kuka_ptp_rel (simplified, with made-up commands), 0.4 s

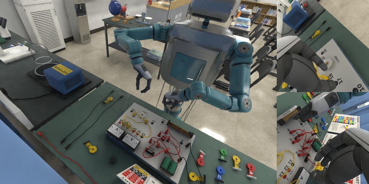R joints 82 52 -72 109 89 -59 -37, 490 -151 302, 34 -3 -94, 9 100 0, 18, tips 15 30 124, 24 63 126, 7 63 125. L joints 53 22 -53 102 71 -80 -27, 415 11 198, 0 0 -100, -2 100 0, 13, tips 15 -27 125, 15 -66 126, 6 -44 75. Torso joints 378. Base. Camera 986 91 793, -65 -33 -68, -52 85 8

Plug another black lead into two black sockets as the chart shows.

R: PTP_REL {A1 -0.23, A2 0.57, A3 0.16, A4 0.10, A5 0.40, A6 0.19, A7 -0.56}
R: GRIP(17.9)
L: PTP_REL {A1 0.20, A2 -0.45, A3 -0.26, A4 -0.14, A5 -0.33, A6 -0.10, A7 0.36}
L: GRIP(13.7)
SET_base({forward -0.6, left -10.7, turn_left 0.02})
